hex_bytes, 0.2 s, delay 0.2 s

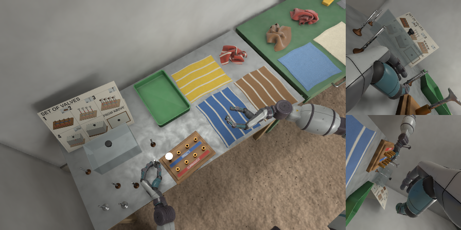R 234 1093 502, -90 1 44, -44 0 -90, 41, tips 21 27 153, 30 88 155, 6 89 154. L -177 1225 263, 24 13 96, 97 -1 -24, 21, tips 21 -38 153, 30 -78 155, 6 -79 154. Base. Camera 1268, -6 91 42, 100 6 0

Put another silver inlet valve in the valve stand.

800800800800800800A6F80080080080080080080080080080880282D800800800D2A800800800800800800800800800800800800
